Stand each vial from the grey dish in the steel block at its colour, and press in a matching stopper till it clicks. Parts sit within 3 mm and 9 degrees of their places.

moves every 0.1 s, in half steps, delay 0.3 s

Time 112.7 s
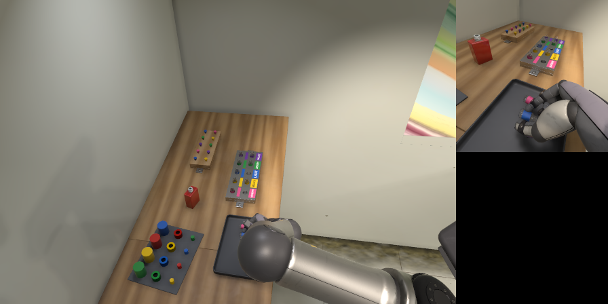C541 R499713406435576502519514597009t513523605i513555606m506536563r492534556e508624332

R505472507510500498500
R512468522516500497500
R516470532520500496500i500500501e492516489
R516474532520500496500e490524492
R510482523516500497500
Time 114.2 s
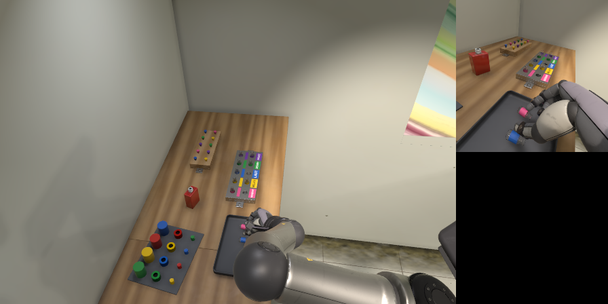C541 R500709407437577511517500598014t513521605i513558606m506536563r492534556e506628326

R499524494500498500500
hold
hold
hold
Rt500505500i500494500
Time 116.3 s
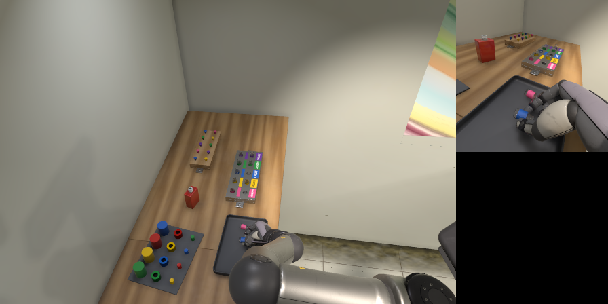C541 R500716404436577510516500599004t513526604i513550606m506537557r492534551e504634325

R499448504500488488500
R498444511498478478500t501505499
R498452525499470470500
R499464539498466468500
R501474551500466465500
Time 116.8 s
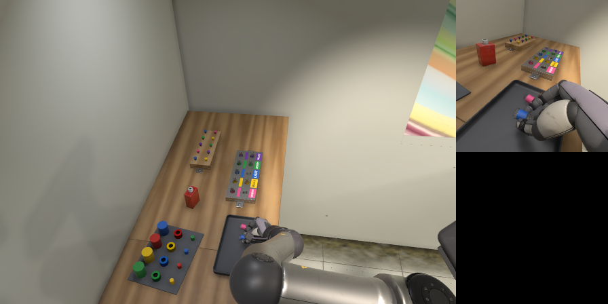C541 R499710404439579508513500599004t513526604i513550605m506537557r492535550e505628325

R502480555502466465500
R502482555504466465500e514492546
R502486555506466464500
R500486555508466466500
R500488555510466466500
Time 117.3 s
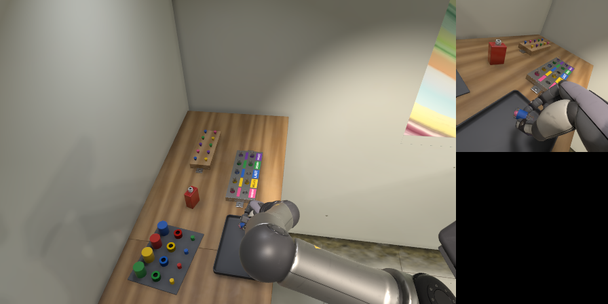C541 R500705413458591496490500599004t513526605i513549605m506537556r492535550e510621335

R499490553512466467500
R501490553512466467500
R501492553515466469500
R501492553515466469500
R501494551517466471500
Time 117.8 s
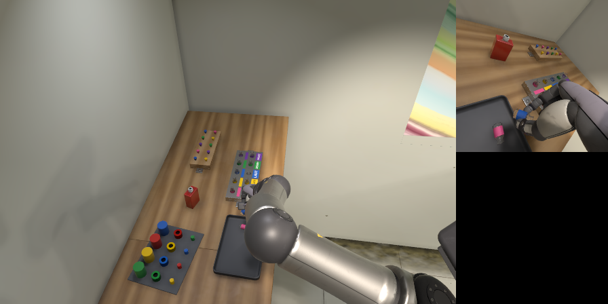C541 R500703424482598494466500594004t513526605i513549605m506537556r492535550e511623342

R499494551519466470500
R501496551521466472500
R501496551521466472500
R501496551524466473500
R501496549524466475500
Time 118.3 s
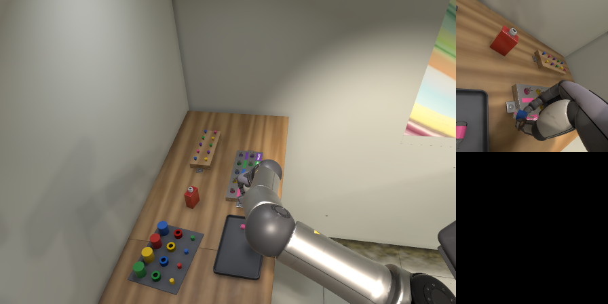C541 R501702435505600503445500583004t513526605i513549605m506537556r492535550e511629348

R502498548526466475500t501507498
R502498548526466477500t502508498i501494498
R505500550527466479500i501493498m500501499r500500499
R505498550529466481500m500501498
R504500548529466481500r500501498
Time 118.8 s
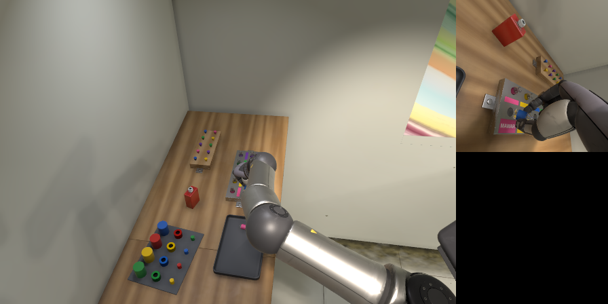C541 R502701446520595522426500567004t513526604i513550605m506537556r492535550e512635353

R504500548531466482500
R506502548532466484500t500506498
R507504550532466486500t500507498
R508510547532466486500
R506516546534466488500t500508498
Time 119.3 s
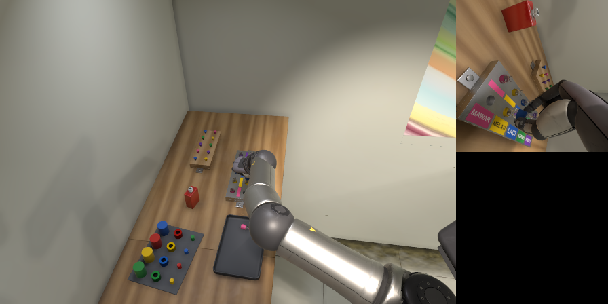C541 R503702457525585546412500548004t514526604i514550606m506538555r492536548e514640358

R507526537535466490500t500507498
R505534530533466492500t500506498i500494498r500499501
R505526517523476494500t500505499i500495499m500499501
R503514508t501505499m500499502r500499502
hold
